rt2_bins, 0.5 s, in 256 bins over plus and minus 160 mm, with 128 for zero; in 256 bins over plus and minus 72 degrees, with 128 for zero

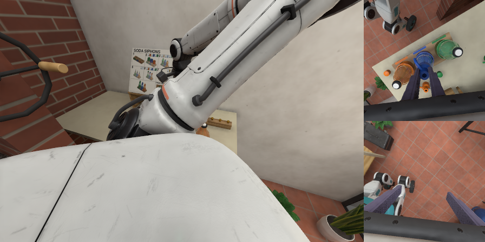R 264 -352 298, 0 0 -100, 0 -100 0, 128. L 169 512 212, 0 1 -100, -63 78 1, 22. Base. Head 79 38. Camera 86 85 532, 15 77 -62, 98 -19 0

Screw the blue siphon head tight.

0 128 128 128 128 128 128 0 127 129 129 128 128 113 232 128 128 128 128 128
